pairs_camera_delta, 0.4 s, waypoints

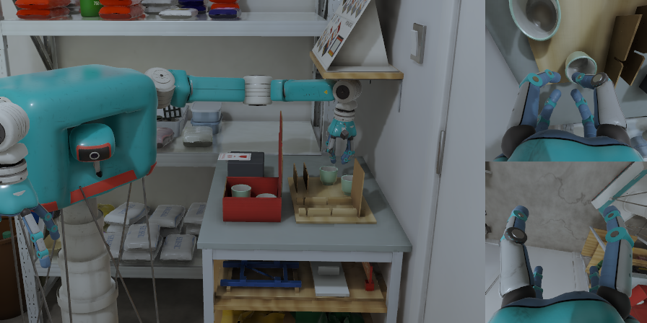R -379 148 944, 0 95 31, 58 -25 77, 126, tips 0 -73 123, 72 0 123, 0 72 123, -72 0 123. L 292 -10 1697, -5 92 38, -78 20 -59, 28, tips 0 21 123, 20 0 123, 0 -21 123, -20 0 123. Base. Camera 608, 0 -95 -31

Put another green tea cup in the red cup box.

R: position x=+0 y=+0 z=+0 | L: position x=-2 y=+2 z=-3 rotation rx=-3.9 ry=-4.3 rz=+0.5 thumb thumb_x=+0 thumb_y=+0 thumb_z=+0 index index_x=+0 index_y=+0 index_z=+0 middle middle_x=+0 middle_y=+0 middle_z=+0 ring ring_x=+1 ring_y=+0 ring_z=+0
